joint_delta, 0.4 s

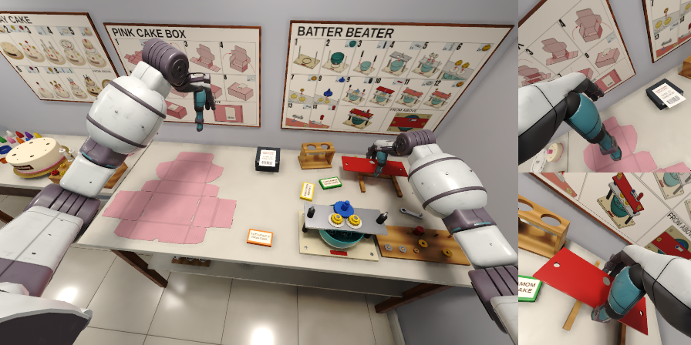R joints 43 38 -25 75 36 -62 13, 814 -431 106, 1 -2 -100, 100 -4 1, 84, tips 21 4 153, 34 108 154, 9 108 154. L joints 53 39 -26 103 39 -92 28, 743 286 348, 0 0 -100, -100 0 0, 119, tips 21 13 152, 30 -130 154, 6 -130 154. Torso joints 568. Base. Camera 106 9 748, 68 8 -73, 12 -99 0

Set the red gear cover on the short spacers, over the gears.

R423547524695495412591485t501532498i499485499m500484498 L499500499500499500500500 B500500500
